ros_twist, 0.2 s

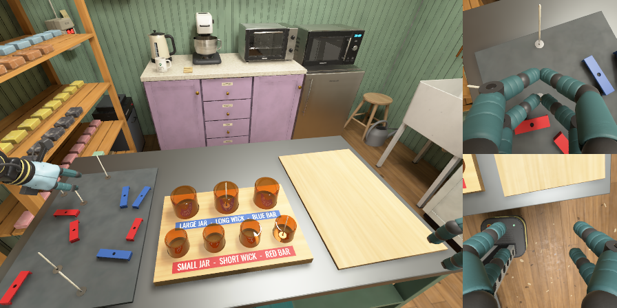R 283 -380 233, 20 -1 -98, -4 -100 0, 76, tips 19 -46 131, 19 46 131, -19 46 131, -19 -47 131. L 594 442 99, 58 -16 -80, -26 -97 0, 0, tips 19 6 130, 19 -7 130, -19 -7 131, -19 9 131. Base. Camera 138 -3 546, 78 -3 -62, -4 -100 0

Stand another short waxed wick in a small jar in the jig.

right_twist: {linear: {x: 0.000, y: 0.000, z: 0.000}, angular: {x: 0.00, y: 0.00, z: 0.00}}
right_gripper: {position: 0.077}
right_thumb: {thumb_x: 0.000, thumb_y: 0.000, thumb_z: 0.000}
right_index: {index_x: 0.000, index_y: 0.000, index_z: 0.000}
right_middle: {middle_x: 0.000, middle_y: 0.000, middle_z: 0.000}
right_ring: {ring_x: 0.000, ring_y: 0.000, ring_z: 0.000}
left_twist: {linear: {x: 0.000, y: -0.009, z: 0.051}, angular: {x: 0.00, y: 0.00, z: 0.00}}
left_gripper: {position: 0.000}
left_thumb: {thumb_x: 0.000, thumb_y: 0.000, thumb_z: 0.000}
left_index: {index_x: 0.000, index_y: 0.000, index_z: 0.000}
left_middle: {middle_x: 0.000, middle_y: 0.000, middle_z: 0.000}
left_ring: {ring_x: 0.000, ring_y: 0.000, ring_z: 0.000}
cmd_vel: {linear: {x: 0.000, y: 0.000}, angular: {z: 0.00}}
